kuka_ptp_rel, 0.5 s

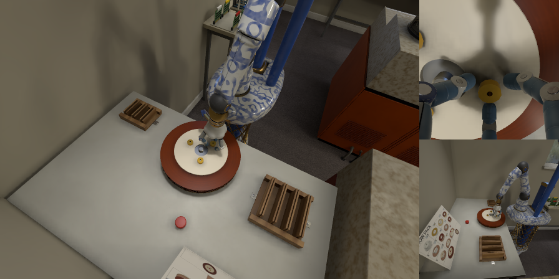R joints -30 26 -23 138 30 20 -141, 362 46 86, 0 0 -100, -53 85 0, 38, tips 0 -27 147, 23 14 146, -23 14 146. Torso joints 580. Base. Camera 819 199 810, -53 -20 -82, -46 88 8

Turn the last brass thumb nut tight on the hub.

PTP_REL {A1 0.15, A2 0.01, A3 -0.02, A4 0.05, A5 0.11, A6 -0.05, A7 -0.01}
GRIP(20.4)
SET_thumb({thumb_x 0.0, thumb_y 7.7, thumb_z 0.7})
SET_index({index_x -5.0, index_y -2.9, index_z 0.0})
SET_middle({middle_x 4.6, middle_y -2.8, middle_z 0.1})
